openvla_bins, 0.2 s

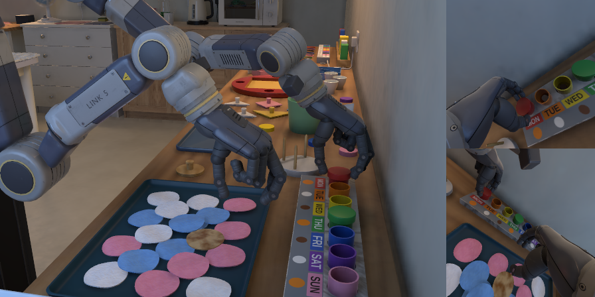R 33 65 696, 1 94 35, 98 7 -19, 48, tips 15 16 125, 23 78 125, 6 78 125, -10 41 66, -21 39 60. L 213 37 849, 1 94 34, -98 -6 20, 39, tips 15 -18 124, 24 -73 126, 6 -73 125, -10 -43 56, -22 -42 51. Base. Camera 384, -1 -94 -35

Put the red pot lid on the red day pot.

128 128 128 128 128 128 128 128 128 128 128 128 128 128 128 128 128 128 128 128 128 128 126 122 126 128 128 128 124 128 129 128 128 125 128 128 126 128 128 129 130 128 128 130 128 128 128
